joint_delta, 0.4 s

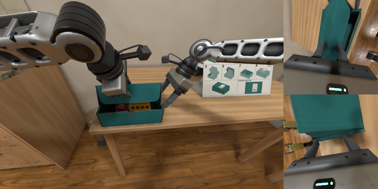R joints 120 51 -116 106 -52 62 135, 432 -139 871, 2 49 -87, 100 -4 0, 80. L joints 108 28 -82 120 78 -83 -1, 413 4 940, 54 -25 -81, -83 3 -56, 40. Torso joints 232. Base. Head -7 36. Camera 125 -10 1121, 80 -10 -59, -12 -99 0

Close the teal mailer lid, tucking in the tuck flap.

R494494491503487492504500 L490490450583372487591499 T499 B500500500 E501500
